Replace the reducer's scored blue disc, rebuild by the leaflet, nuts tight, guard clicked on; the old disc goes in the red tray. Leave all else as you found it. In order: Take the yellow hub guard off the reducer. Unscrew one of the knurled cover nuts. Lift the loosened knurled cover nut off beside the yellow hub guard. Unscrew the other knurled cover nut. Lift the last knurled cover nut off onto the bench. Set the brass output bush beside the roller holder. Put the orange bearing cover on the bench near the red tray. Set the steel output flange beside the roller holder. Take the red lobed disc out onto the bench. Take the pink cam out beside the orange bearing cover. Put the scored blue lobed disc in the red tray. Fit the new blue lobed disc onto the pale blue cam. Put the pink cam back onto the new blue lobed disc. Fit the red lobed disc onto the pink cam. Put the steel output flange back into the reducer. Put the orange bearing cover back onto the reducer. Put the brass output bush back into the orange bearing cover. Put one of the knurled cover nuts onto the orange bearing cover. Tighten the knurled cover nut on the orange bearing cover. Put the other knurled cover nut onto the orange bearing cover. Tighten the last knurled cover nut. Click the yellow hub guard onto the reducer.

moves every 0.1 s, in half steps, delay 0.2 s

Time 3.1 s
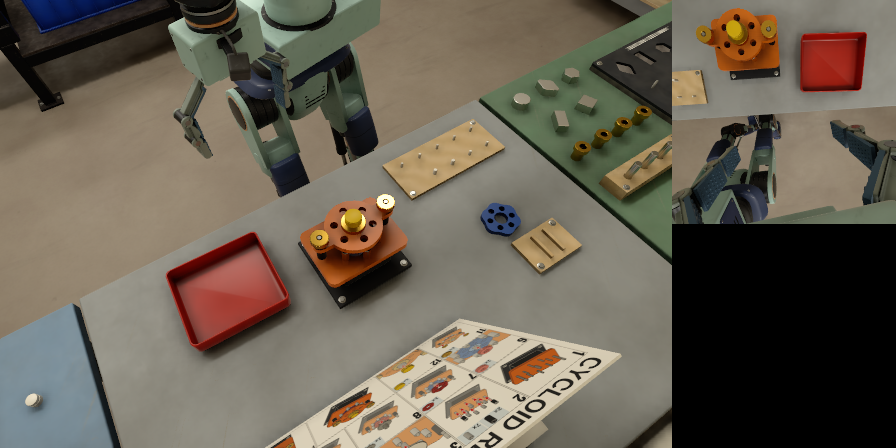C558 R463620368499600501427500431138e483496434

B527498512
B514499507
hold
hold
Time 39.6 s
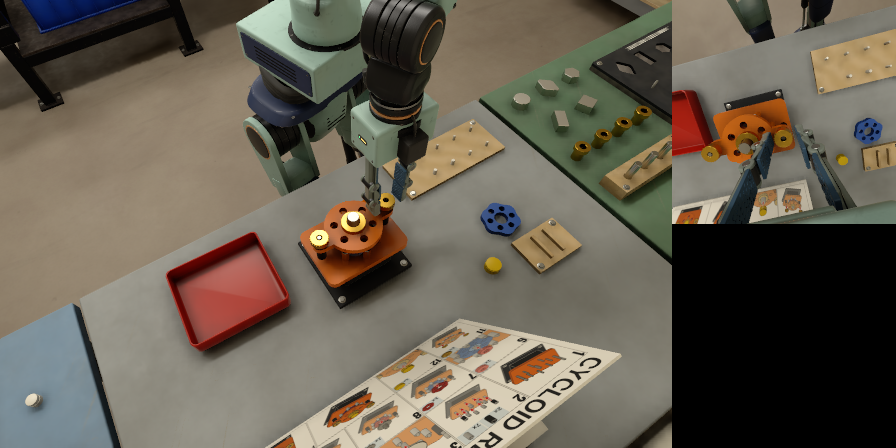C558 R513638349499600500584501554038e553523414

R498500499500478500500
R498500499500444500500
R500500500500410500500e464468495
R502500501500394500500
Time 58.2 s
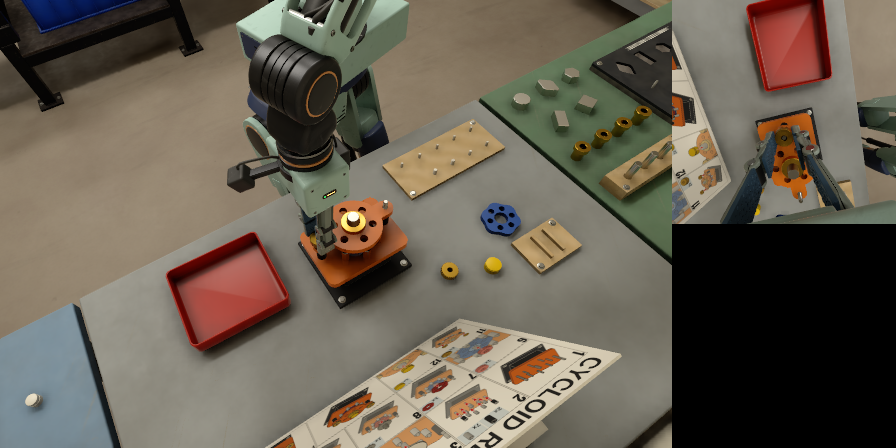C558 R487638333500600500438500578028e528515391

R499500502500392500500
R498500503500394500500
R498500503501392503500e467486504
R498500503501392503500
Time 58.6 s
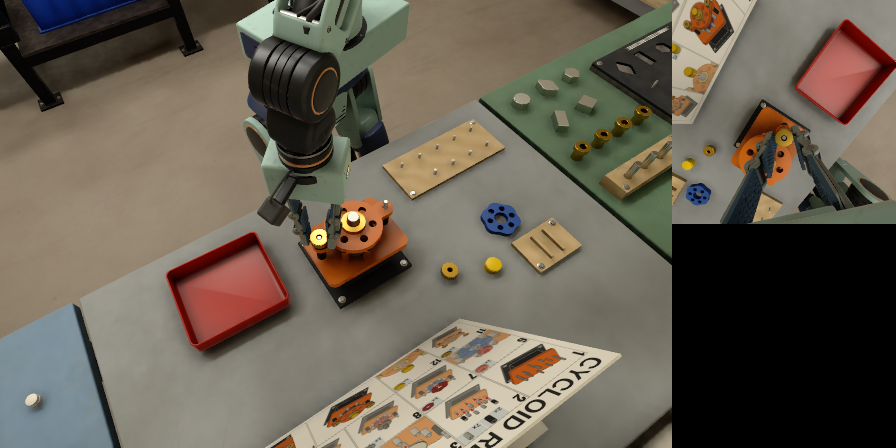C558 R487638333500600500400500507028e518510392

R496498502501392503500
R496498502502392501500
R496498502502392501500
R496498502499394502500e475494504
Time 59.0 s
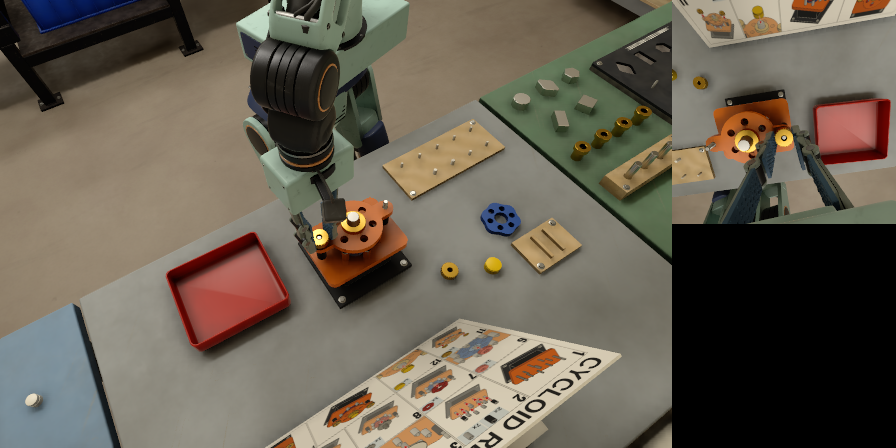C558 R487638333500600500428500431028e510507393

R496498502499392502500
R495498501499392502500
R495498501499392502500
R496498500499394502500
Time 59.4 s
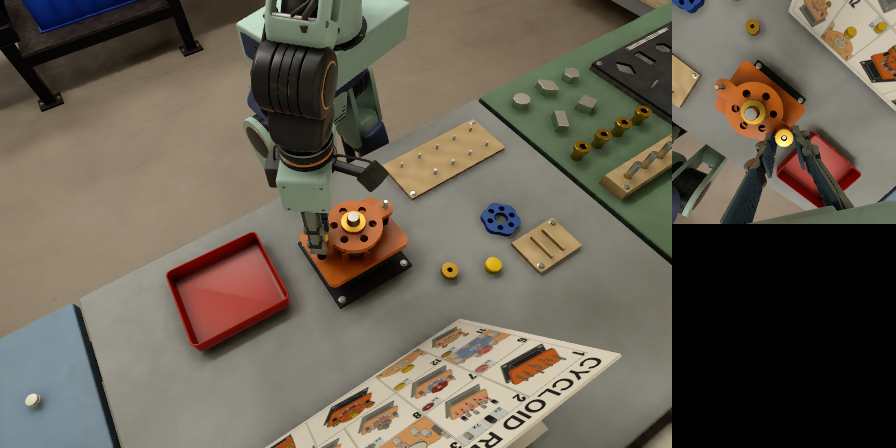C558 R488638333500600500503500400028e503506394

R496498500499394502500
R496498500499400502500
R496498500499438502500
R496498500500480500500
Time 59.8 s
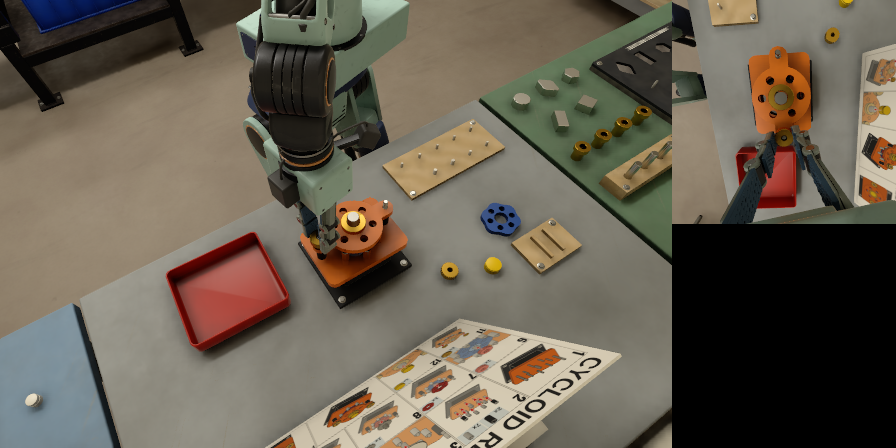C558 R488638333500600500575500434028e497505394

hold
hold
R496498500500510500510
R496498500500524500500
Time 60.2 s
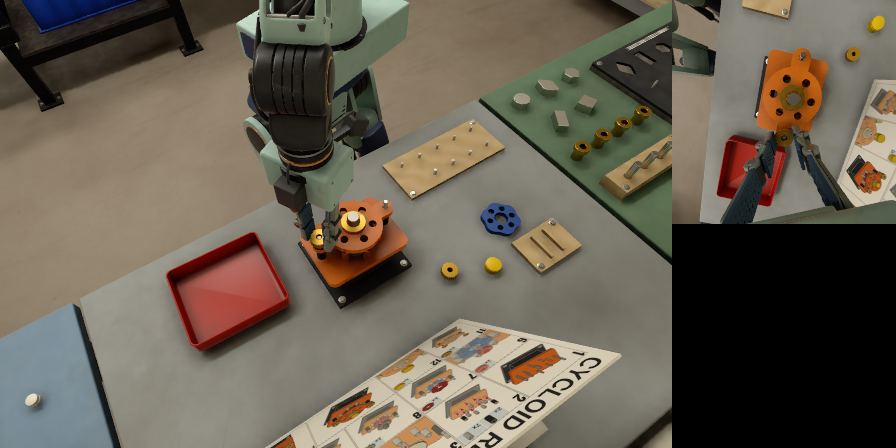C558 R488638333500600500586500449028e495504394

R497498501500560500500e522502499
R500500500500592500500
R502502501500606500500
R500502500500608500500
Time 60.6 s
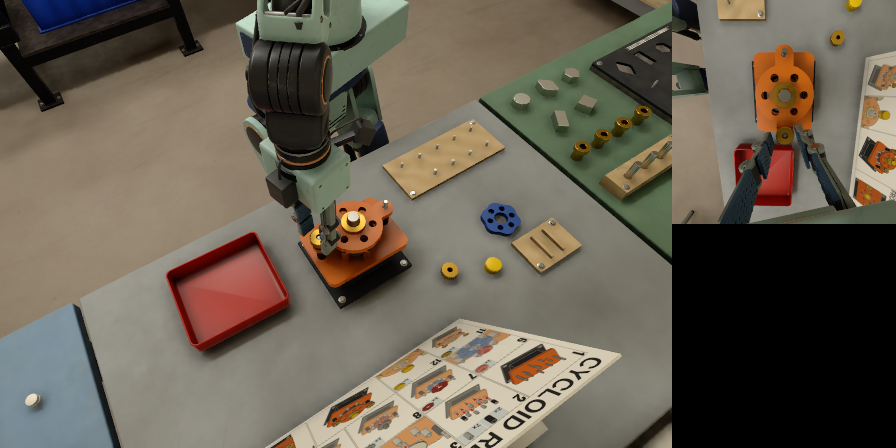C558 R487638333500600500565500424038e497504394

R500500500501608498500
R501500498501608498500
R500500500500608500500
R500500500500608500500e536508498
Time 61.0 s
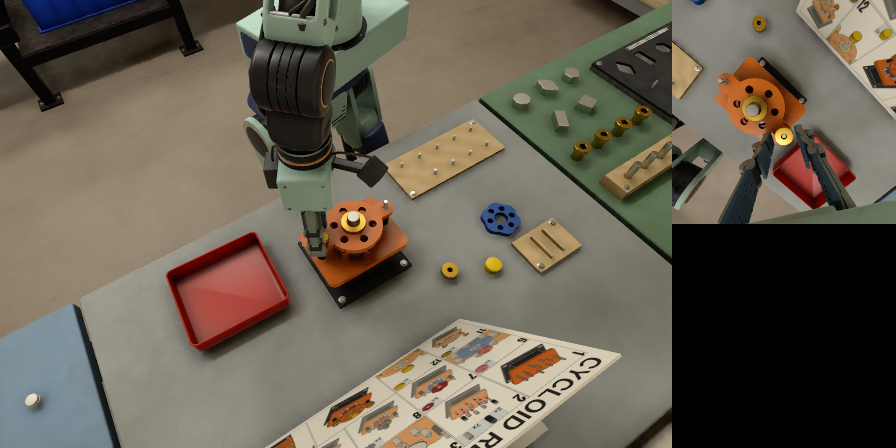C558 R487638333500600500488500401038e502505394

R502500501501608498500
R500500500501608498500
R500502500500608500500
R500502500500606500500e540514498
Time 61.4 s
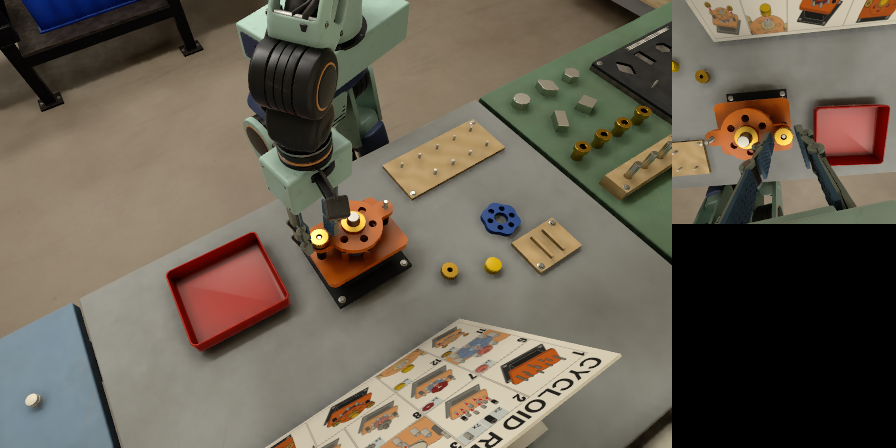C558 R487638333500600500419500442038e509507393

R500500500500606500500
R500500500500608500500
R500500500500608500500
R500500500501608498500e545522494
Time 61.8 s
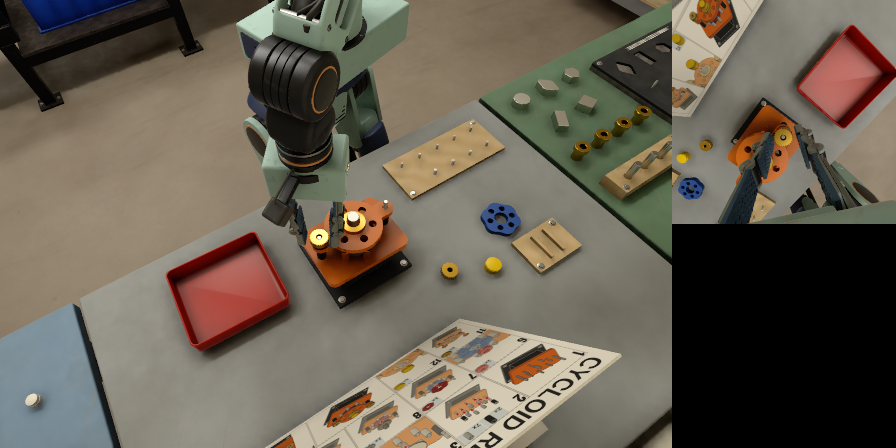C558 R487638333500600500405500531038e519511392

R500500500499608497500
R500502500500606500500
R499502502500606500500
R502500501500606500500e546534492
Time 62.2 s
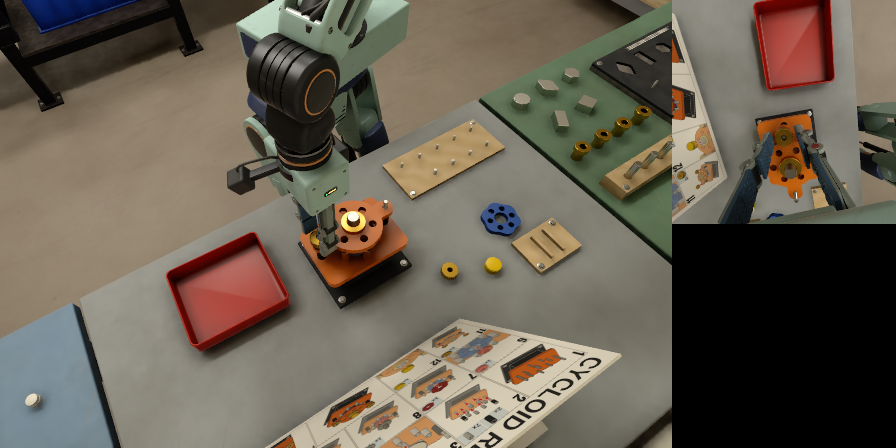C558 R487638333500600500450500587038e527514391

R500500500501606498500
R501500498500606500500
R500502500500608500500e543540493
R502502501500606500500
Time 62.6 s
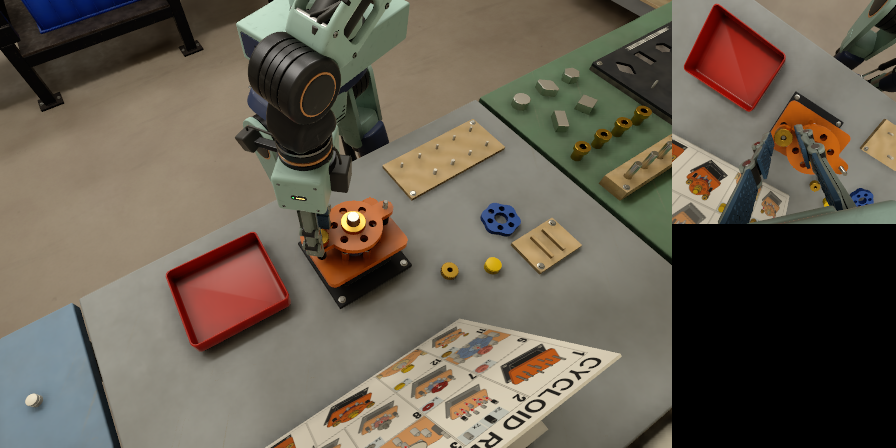C558 R487638333500600500530500595038e536521390

R500500500500608500500
R498500499500602500500
R500500500499562497500e519526495
R500500500500520500500
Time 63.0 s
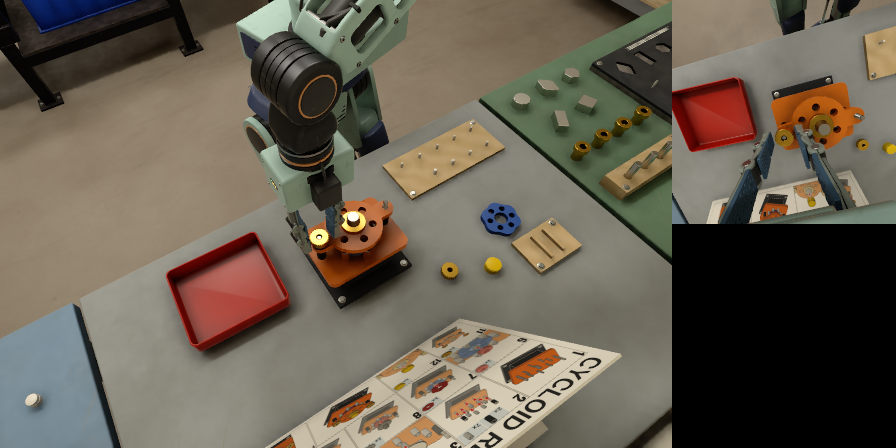C558 R487638333499600500590501544038e545530388

R500500500500502500500
hold
R499502502500498500462
R499500502500492500500
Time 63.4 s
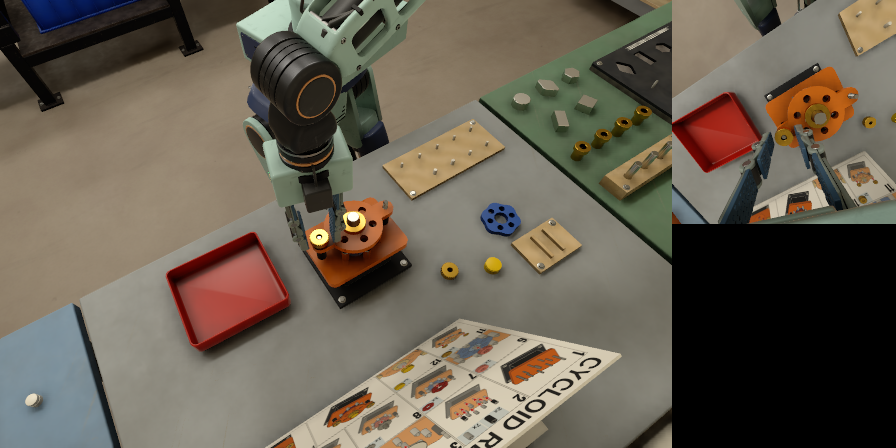C558 R487638333500600500596500527038e548534388

R500500500500480500500
R500500500500444500500
R500500500500408500500
R500500500500394500500
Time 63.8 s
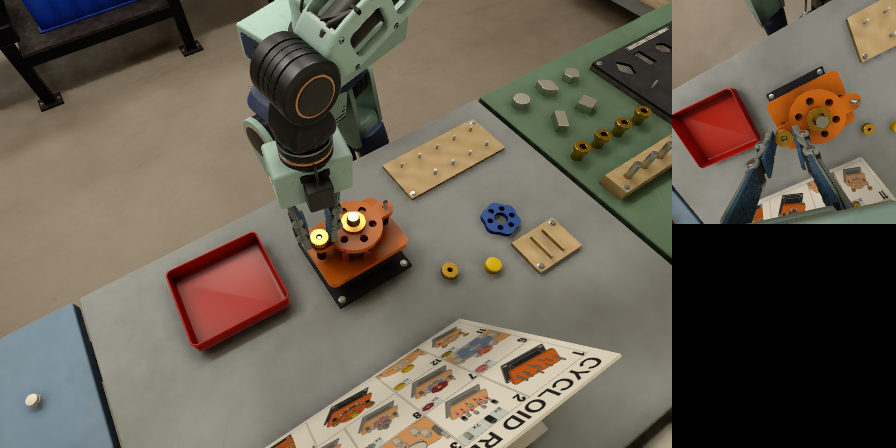C558 R487638333500600500592500539028e547533388

R500500500499394502500e465464508
R500500500499392502500
R500498500500394500500
R500498500500390500500
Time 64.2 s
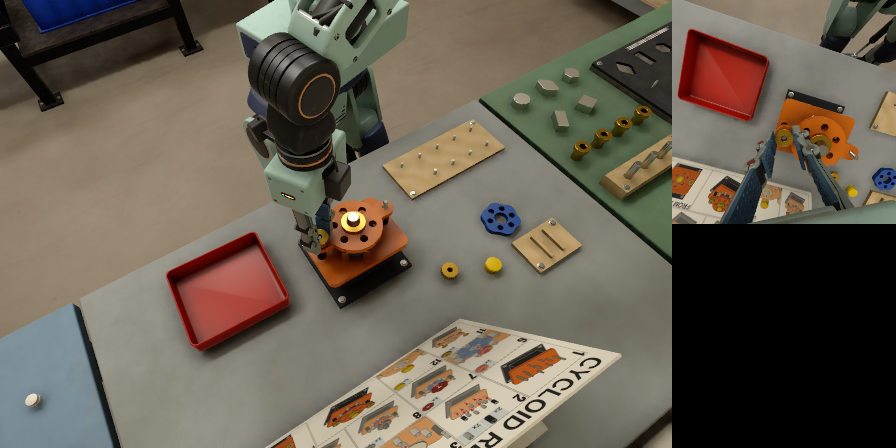C558 R487638333500600500536500593028e539524389

R502498501500392500500e460468509
R501498503500392500500
R501498503500394500500
R499498502500392500500
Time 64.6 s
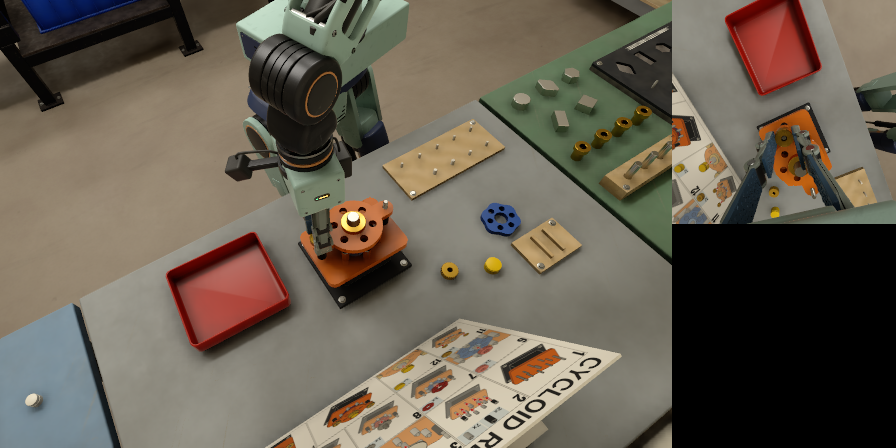C558 R487638333499600500455500589028e530517391

R499498502500394500500e460480505
R498498503500392500500
R498498503502392501500
R498498503502392501500
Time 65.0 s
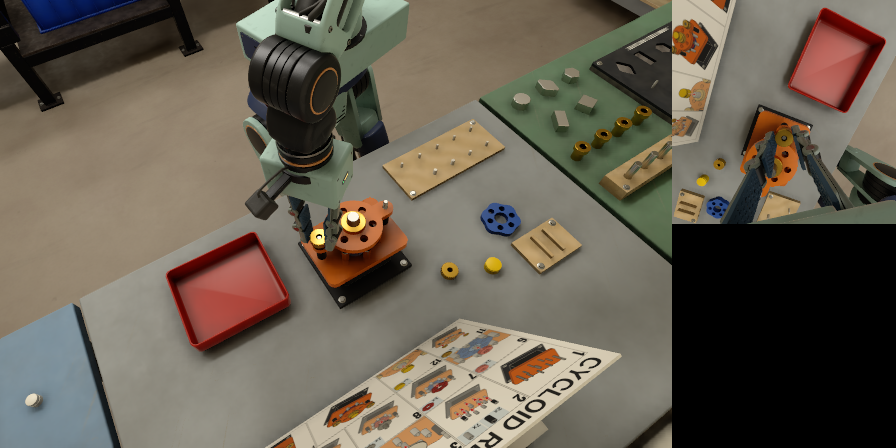C558 R487638333500600500404500528028e521511392

R498498503501394503500
R498498503499392502500
R496498502499392502500e472490505
R496498502501394503500
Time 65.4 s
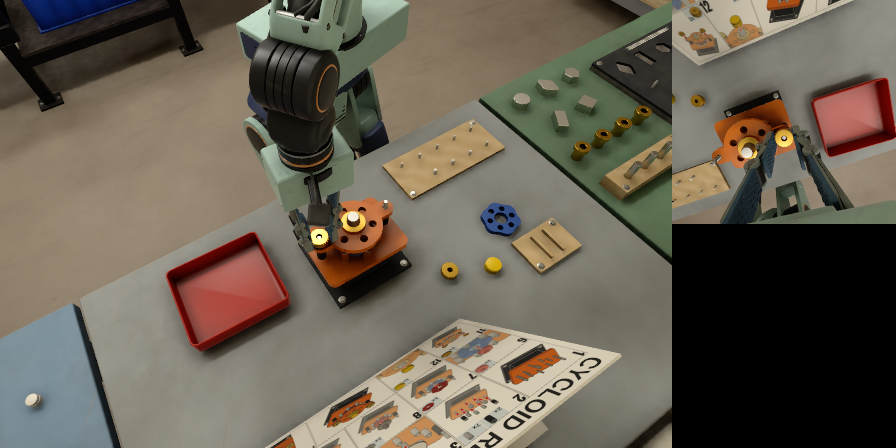C558 R487638333500600500415500447028e512508393

R496498502501394503500
R495498501499392502500
R495498501499392502500
R495498501499392502500
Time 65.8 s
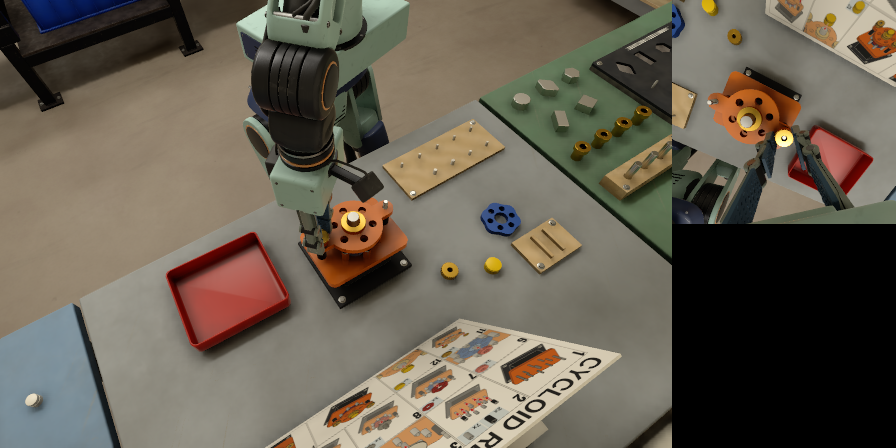C558 R488638333500600500481500402028e505506393

R495498501499392502500
R495498501499394502500
R496498500499400502500
R494498499500440500500
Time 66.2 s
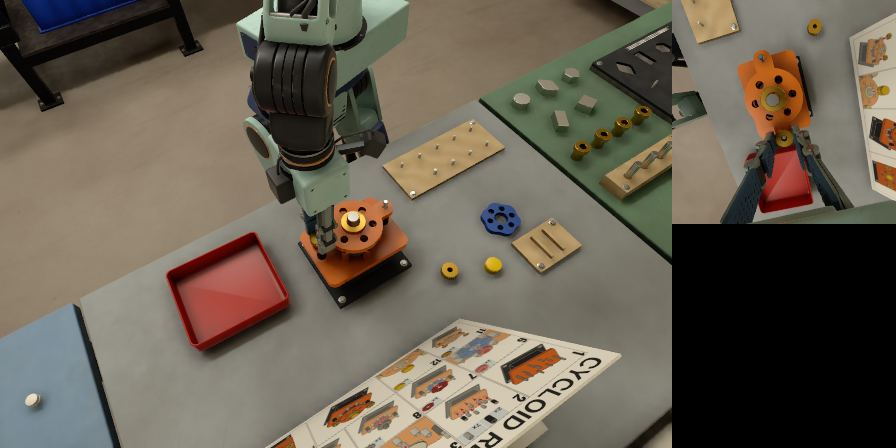C558 R488638333500600500560500420028e498505394

R496498500500480500500
hold
hold
R496498500499510502510
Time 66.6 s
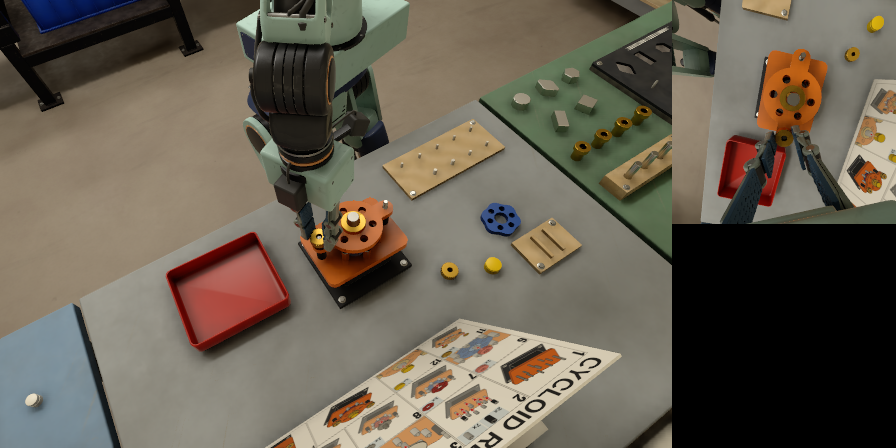C558 R488638333500600500586500449028e495504394

R496498500499524502500e513500501
R497500501500558500500
R500502500501592498500
R500500500501606498500
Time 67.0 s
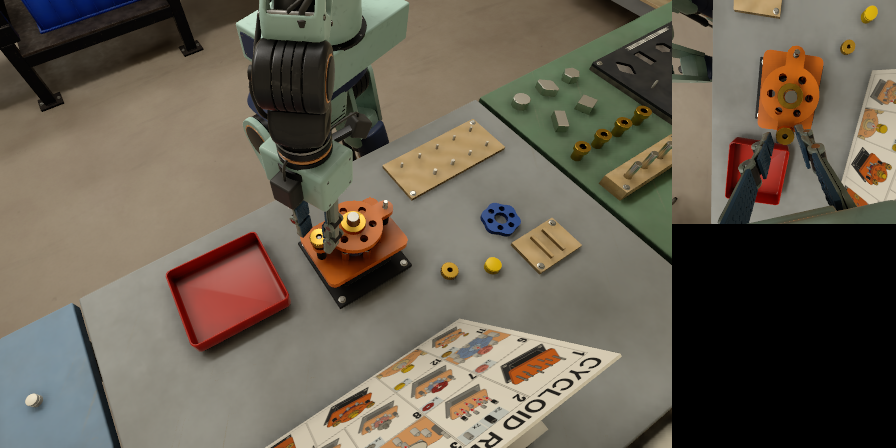C558 R487637333500600500578500437038e496504394

R500500500500606500500
R502500501500608500500
R502500501500608500500e533506498
R500500500500608500500
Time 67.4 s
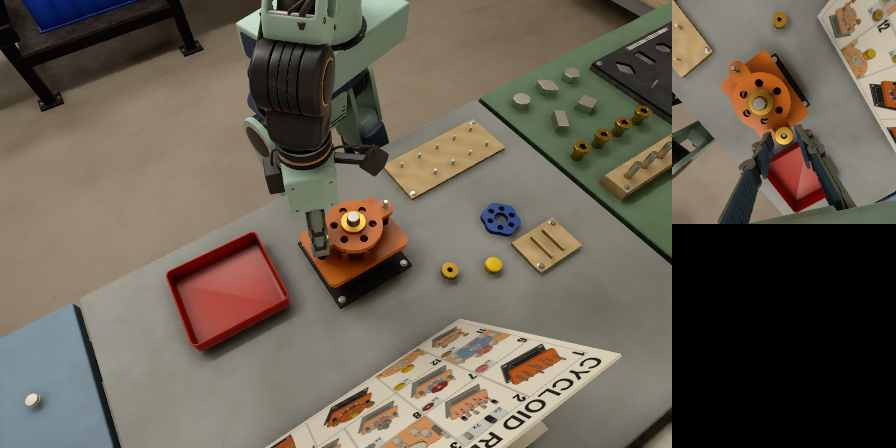C558 R487638333500600500509500400038e501505394

R500502500501606498500
R500500500499608497500
R500500500500608500500e538510499
R502500501500608500500
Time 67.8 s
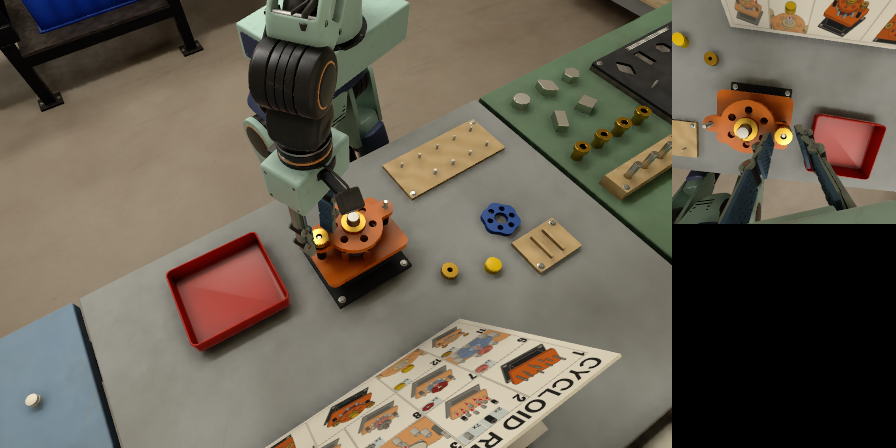C558 R487638333500600500433500426038e507506393

R501500498500606500500
R500502500501608498500e541516494
R500502500501608498500
R500500500500608500500
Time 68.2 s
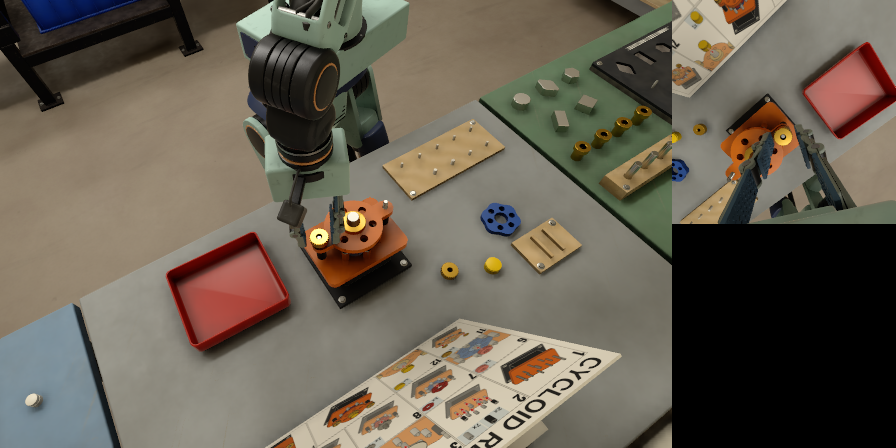C558 R487637333500600500400500500038e515509393

R500500500500606500500
R502500501500608500500e547526495
R500500500500608500500
R500500500500608500500
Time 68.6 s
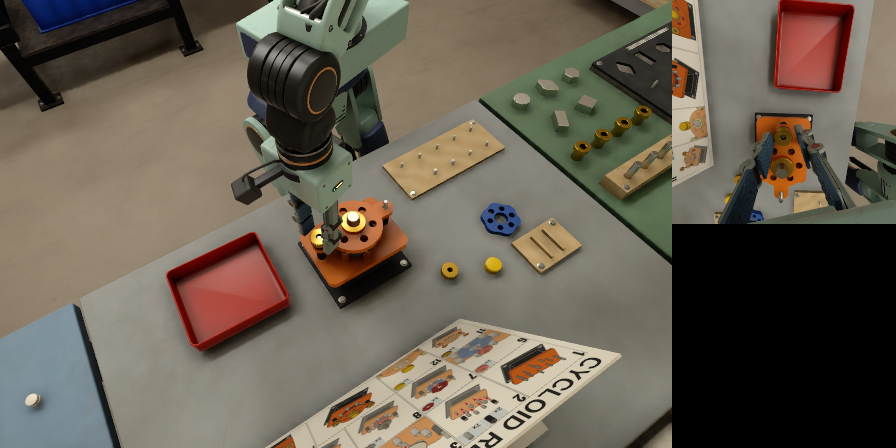C558 R487638333500600500432500574038e524513392

R500502500501608498500e544534491
R500502500499608497500
R500500500500608500500
R500500500500608500500e544540491
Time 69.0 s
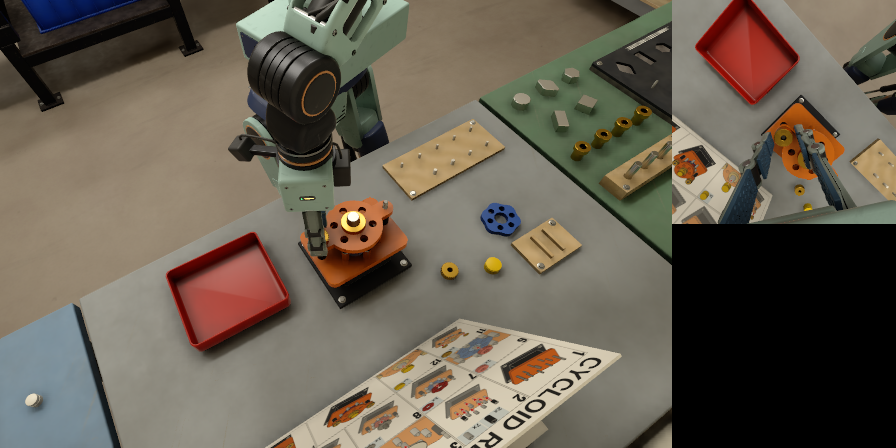C558 R487638333500600500509500600038e534520390

R500502500500606500500
R500502500500608500500
R500500500500600500500
R500500500500560500500e519526495
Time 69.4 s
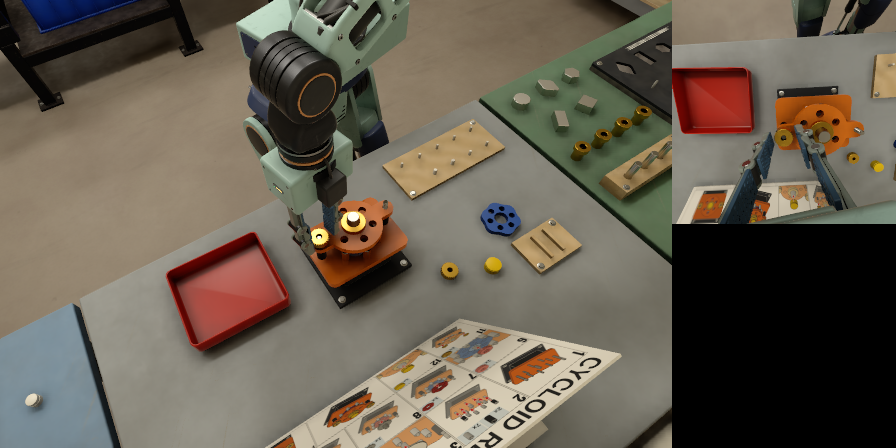C558 R487638333500600500580500561038e543528389

R500500500500522500500
hold
hold
R500500500500490500462
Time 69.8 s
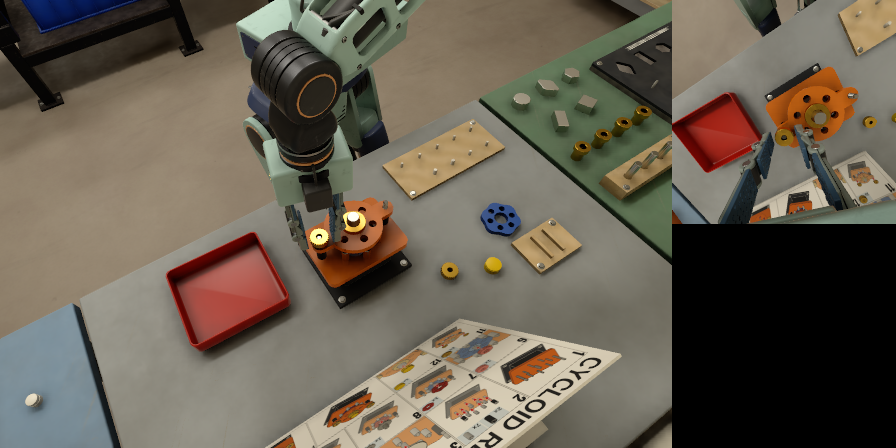C558 R487638333499600500597501526038e548533388

R500500500500476500500
R500500500500444500500
R498500499500410500500
R500500500500394500500e466464506
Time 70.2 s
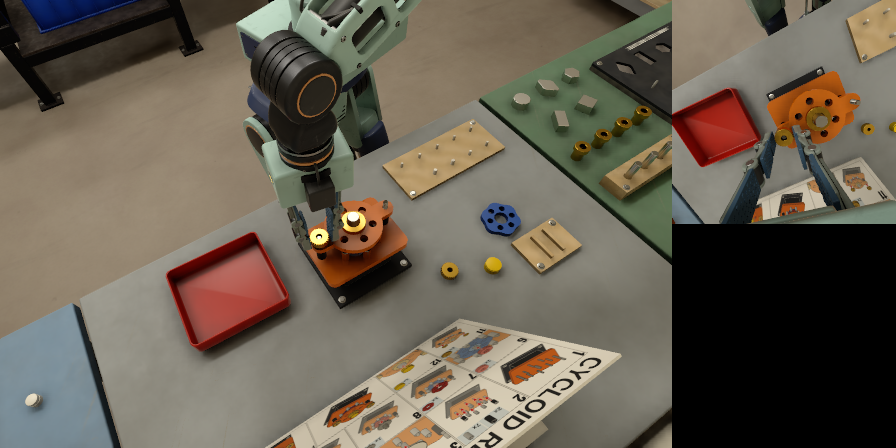C558 R487638333499600500592501539028e547532388

R500500500500392500500
R500500500500390500500
R500500500500392500500
R500500500500392500500e461468507
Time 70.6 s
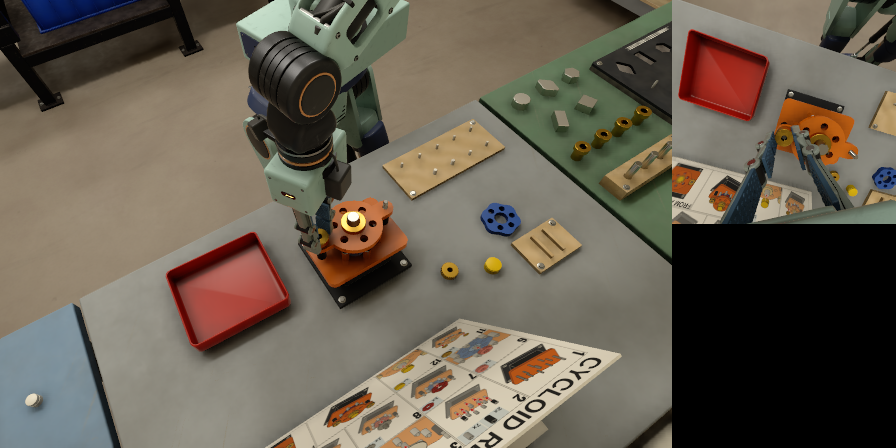C558 R487638333500600500536500593028e540524389

R499500502500392500500
R499500502500392500500
R499500502500392500500
R499500502500392500500
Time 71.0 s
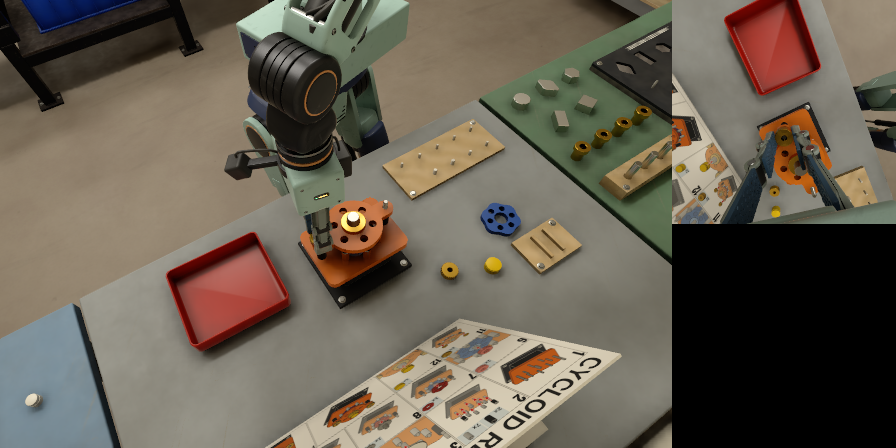C558 R487638333500600500455500589028e530517391

R499500502500392500500e461478507
R499500502500392500500
R498500503499392502500
R498498503499392502500
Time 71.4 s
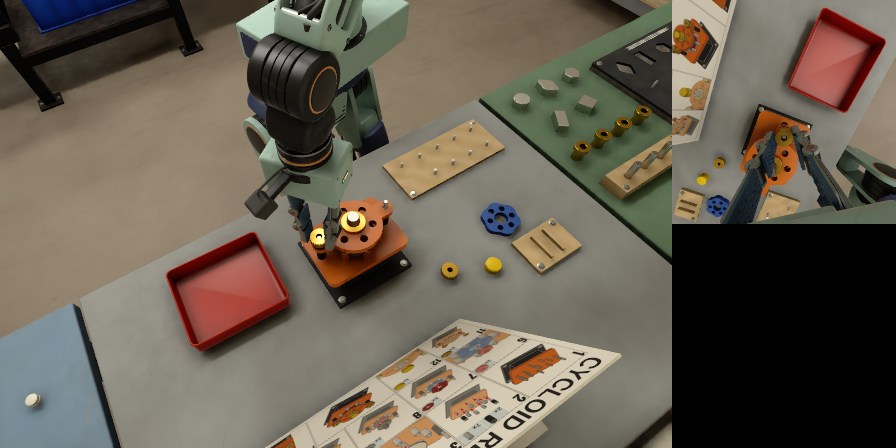C558 R487638333500600500404500528028e520511392

R498498503501392503500
R496498502501392503500
R496498502501394503500e474492501
R496498502501392503500
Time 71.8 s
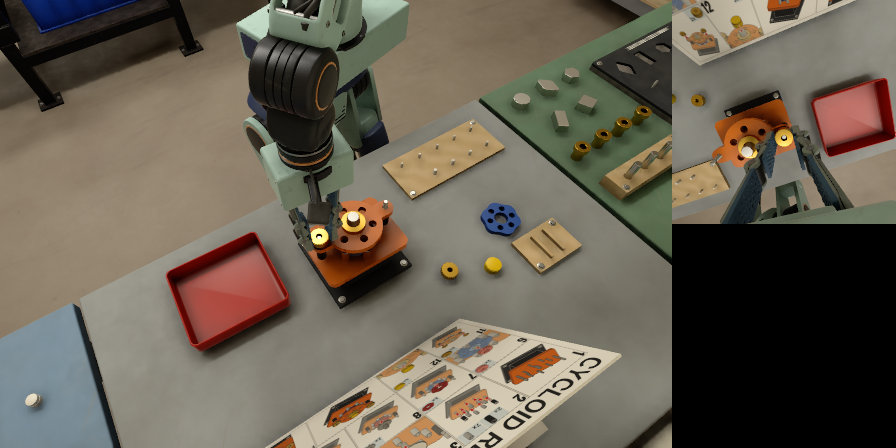C558 R487637333500600500415500447028e511507393

R496498502499394502500
R496498502500394500500
R495498501499392502500
R495498501499392502500
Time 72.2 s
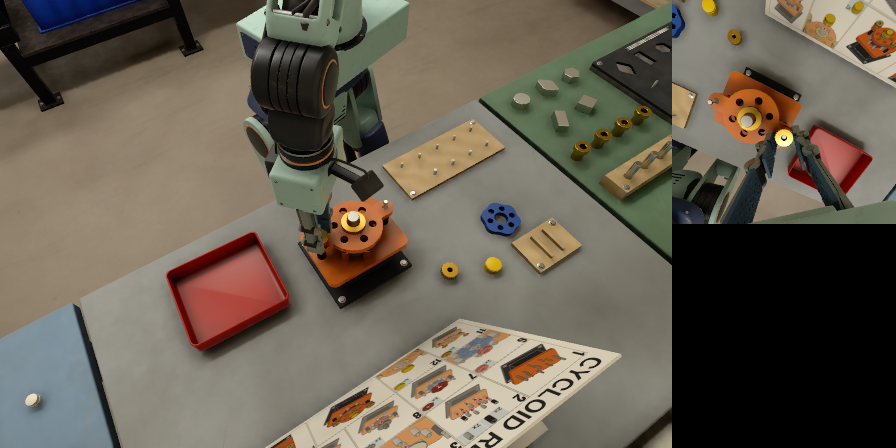C558 R488637333500600500481500402028e505506394

R495498501499390502500
R496498500499394502500e480498502
R496498500501402503500
R496498500502438501500
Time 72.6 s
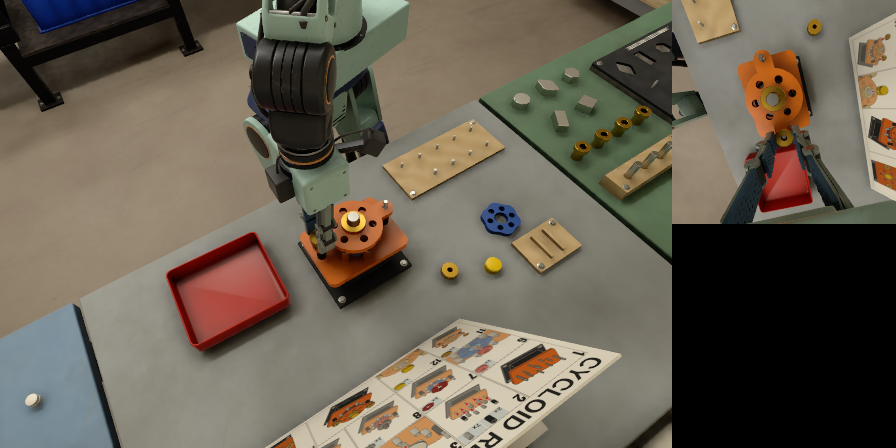C558 R488637333500600500560500420028e498504394

R496498500500478500500
hold
hold
R496498500500510500510
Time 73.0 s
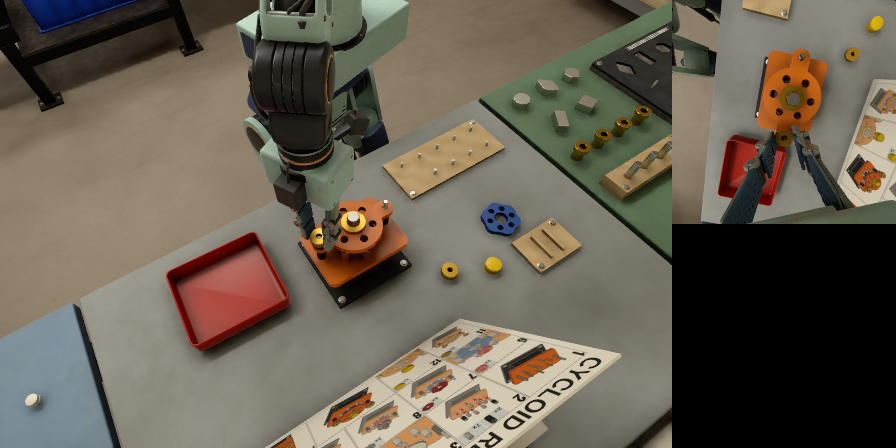C558 R488637333500600500586500448028e496504394

R496498500500524500500
R496498500500558500500
R500500500500592500500
R502502501500606500500
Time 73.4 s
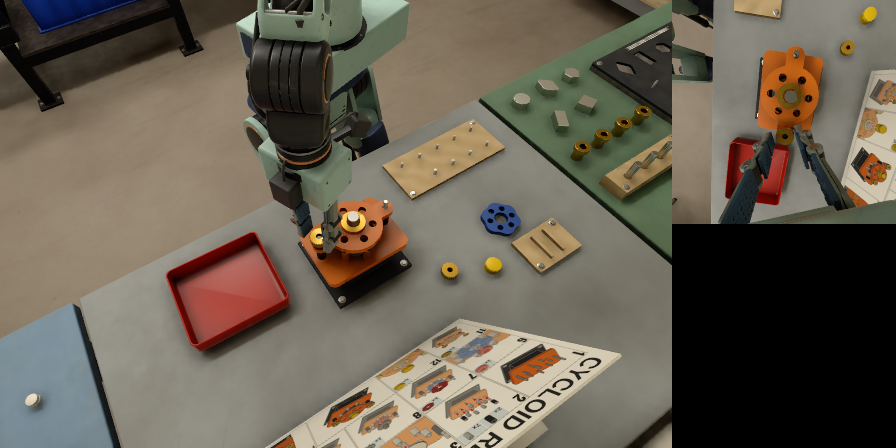C558 R487637333500600500578500437038e496504395

R502502501500608500500
R500500500501606498500e533506496
R500500500501608498500
R500500500500610500500
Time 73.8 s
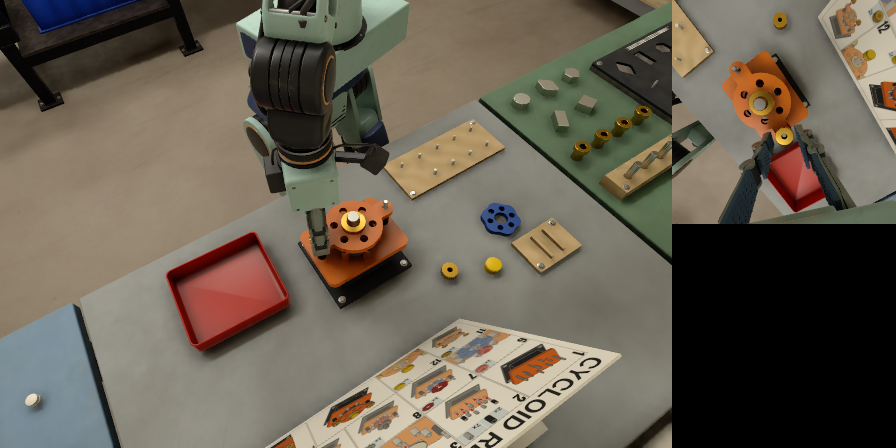C558 R487637333500600500509500400038e501505394

R500502500500608500500
R500500500500606500500
R500500500500608500500e536510498
R500500500501608498500
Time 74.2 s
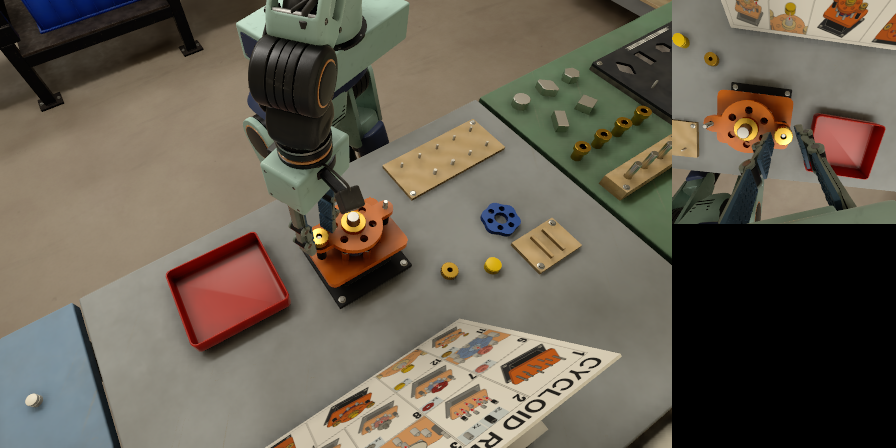C558 R487637333500600500432500426038e508506394

R500500500501608498500
R500502500500608500500e541516496
R502502501500608500500
R502500501500608500500
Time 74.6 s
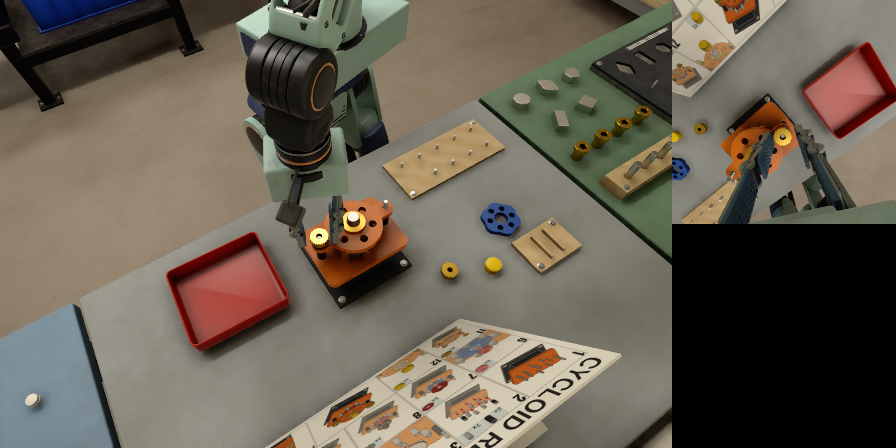C558 R487637333500600500400500500038e515509393

R498500499500608500500e544522496
R500500500500608500500
R503500499500606500500
R500500500498608499500e546530492
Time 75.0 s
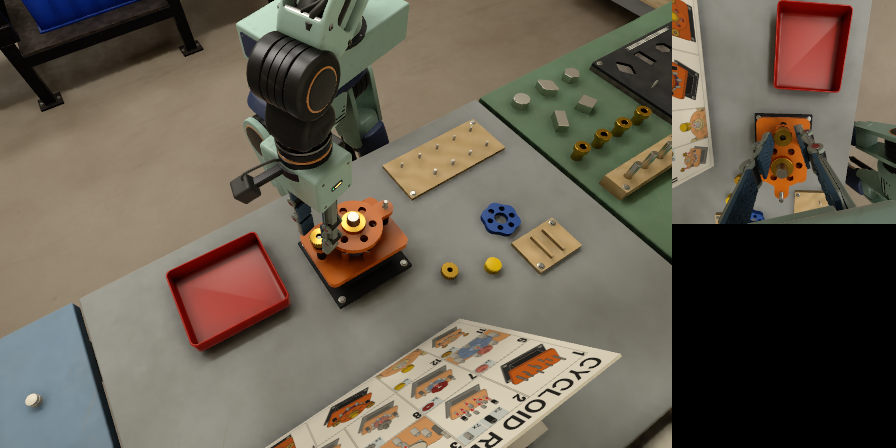C558 R487637333499600500440499580038e527514392

R500502500499606497500
R500502500501606498500
R500500500500606500500
R500500500500608500500e543540493
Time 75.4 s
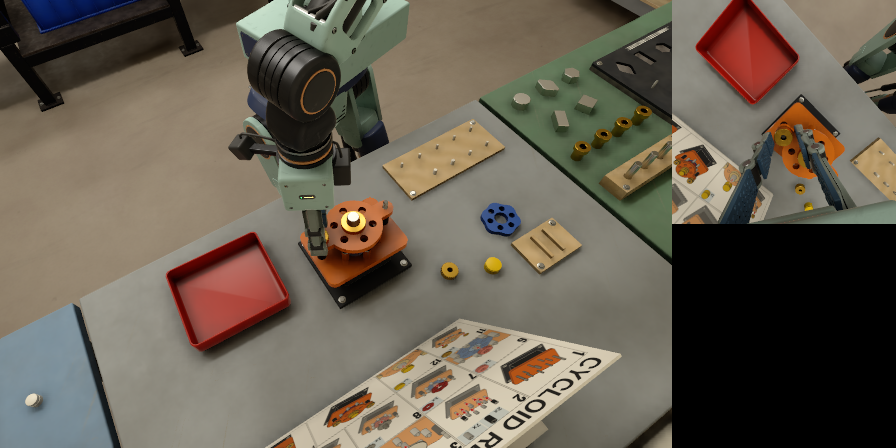C558 R487637333500600500509500600038e534519390

R500500500500608500500
R500502500501608498500
R500500500501600498500e531540490
R500500500500562500500
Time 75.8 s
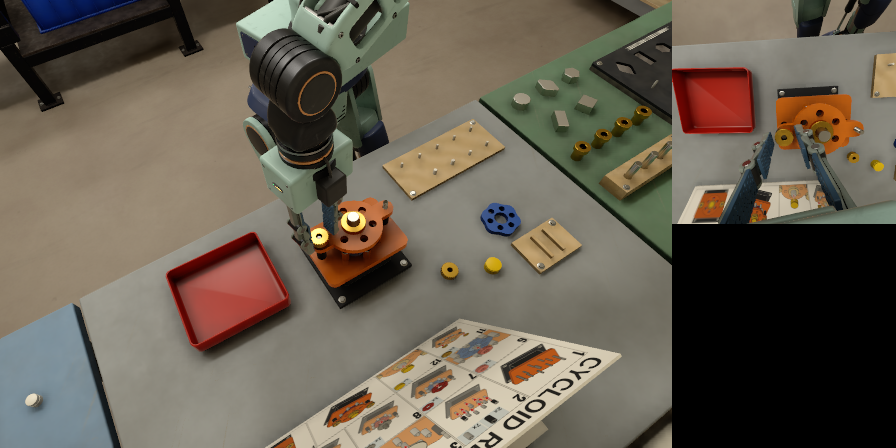C558 R487637333500600500579500561038e543528389

R500500500500520500500
hold
R498500499500500500500
hold
